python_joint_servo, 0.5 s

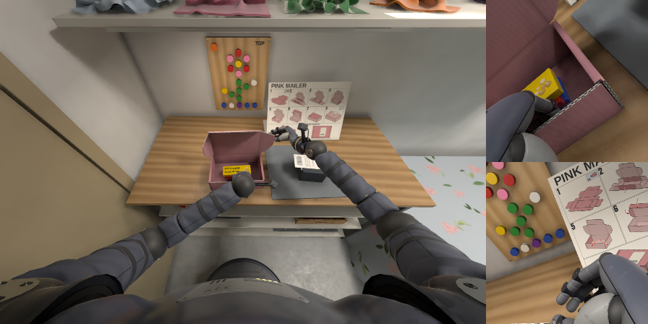R joints 33 34 -41 83 52 -23 64, 669 -127 929, 28 84 -47, 95 -31 0, 10, tips 15 34 125, 21 60 125, 4 59 125, -13 60 122, -27 62 109. L joints 24 9 -58 98 -4 -86 60, 467 -12 799, -6 0 -100, -100 -4 6, 51, tips 15 -13 125, 21 -79 125, 4 -80 125, -13 -80 122, -28 -82 110. Torso joints 746. Base. Head 0 53. Camera 123 0 1449, 61 0 -79, 0 -100 0
right.servo_j([0.569, 0.592, -0.715, 1.450, 0.913, -0.401, 1.122])
right.gripper.move(0.010)
right.move_thumb(0.015, 0.034, 0.125)
right.move_index(0.021, 0.060, 0.125)
right.move_middle(0.004, 0.059, 0.125)
right.move_ring(-0.013, 0.060, 0.122)
right.move_little(-0.027, 0.062, 0.109)
left.servo_j([0.419, 0.159, -1.004, 1.705, -0.070, -1.499, 1.046])
left.gripper.move(0.051)
left.move_thumb(0.015, -0.013, 0.125)
left.move_index(0.021, -0.079, 0.125)
left.move_middle(0.004, -0.080, 0.125)
left.move_ring(-0.013, -0.080, 0.122)
left.move_little(-0.028, -0.082, 0.110)
torso.move(0.746)
base.move(0.000, 0.000, 0.000)
head.move(0.000, 0.919)

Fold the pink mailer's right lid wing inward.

right.servo_j([0.447, 0.715, -0.707, 1.652, 0.951, -0.385, 1.119])
right.move_thumb(0.015, 0.034, 0.124)
right.move_middle(0.004, 0.060, 0.125)
left.servo_j([0.417, 0.157, -1.002, 1.693, -0.057, -1.497, 1.043])
left.gripper.move(0.052)
left.move_index(0.021, -0.081, 0.125)
left.move_little(-0.027, -0.082, 0.110)
